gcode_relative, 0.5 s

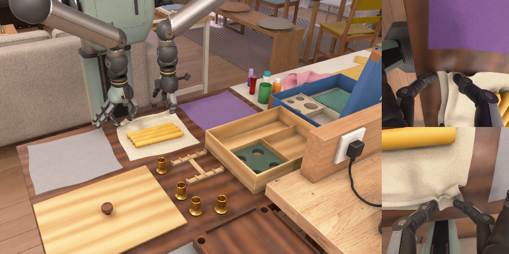R 342 -121 819, 0 0 -100, -13 -99 0, 27, tips 0 -23 145, 23 103 129, 0 21 146, -23 103 129. L 362 66 819, 0 0 -100, 99 -12 0, 28, tips 0 23 145, 23 -102 129, 0 -22 147, -23 -103 129. Base. Camera 1393 -515 1505, -70 46 -55, 55 83 0

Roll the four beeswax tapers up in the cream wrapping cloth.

T1 G91 G1 X1.7 Y0.1 Z22.7 A0.0 B0.0 C0.0 S20.1
T1 M100 (thumb) 0.0 5.0 -0.7
T1 M100 (index) 0.0 -2.5 0.9
T1 M100 (middle) 0.0 -6.4 -1.3
T1 M100 (ring) 0.0 -1.0 0.9
T2 G91 G1 X-0.4 Y-0.3 Z19.8 A0.0 B0.0 C0.0 S27.8
